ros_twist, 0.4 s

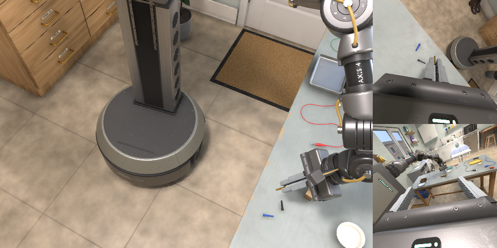R 469 -97 407, -10 99 -10, 98 8 -20, 110. L 451 611 72, 14 -57 -81, -87 -45 17, 6. Camera 850 483 867, -52 -18 -84, -33 94 0

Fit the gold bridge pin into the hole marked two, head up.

right_twist: {linear: {x: 0.000, y: 0.000, z: 0.000}, angular: {x: 0.00, y: 0.00, z: 0.00}}
right_gripper: {position: 0.110}
left_twist: {linear: {x: -0.057, y: 0.077, z: 0.034}, angular: {x: 0.60, y: 0.77, z: 0.44}}
left_gripper: {position: 0.000}
